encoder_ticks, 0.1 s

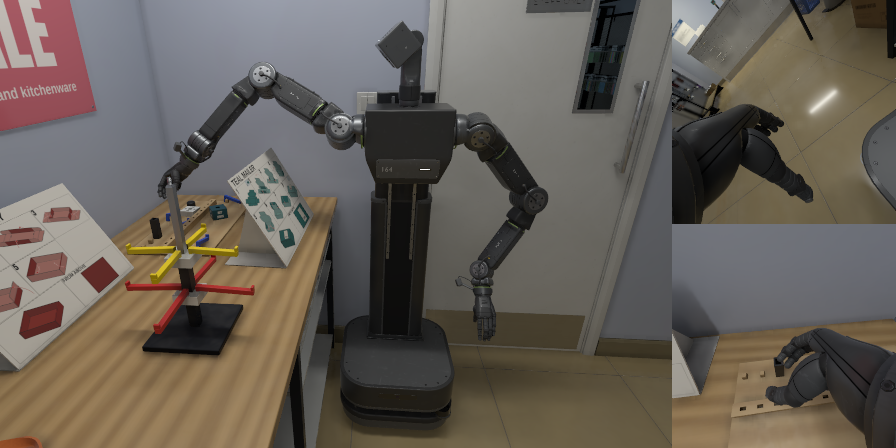R joints 30 130 -90 92 -96 10 -56, 163 -777 965, 61 -11 -79, -42 -88 -21, 35, tips 13 15 104, 20 63 105, 5 63 105, -8 34 56, -18 33 50. L joints -14 46 -67 82 -59 -39 123, 170 268 491, 0 0 -100, -100 0 0, 81, tips 13 10 103, 18 -89 104, 3 -90 105, -11 -90 102, -24 -88 86. Torso joints 692. Base. Camera 1354 -103 1386, -91 -9 -39, -9 100 -2
2391,3524,1020,3096,954,2161,1410,35,13,15,104,20,63,105,5,63,105,-8,34,56,-18,33,50,1887,2574,1284,2982,1382,1601,3448,81,13,10,103,18,-89,104,3,-90,105,-11,-90,102,-24,-88,86,692,0,0,2048

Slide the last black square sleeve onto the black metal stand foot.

2511,3496,905,3045,804,2055,1374,35,13,15,104,20,63,105,5,63,105,-8,34,56,-18,33,50,1887,2573,1284,2981,1382,1601,3448,81,13,10,103,18,-89,104,3,-89,105,-11,-90,102,-24,-88,86,692,0,0,2048
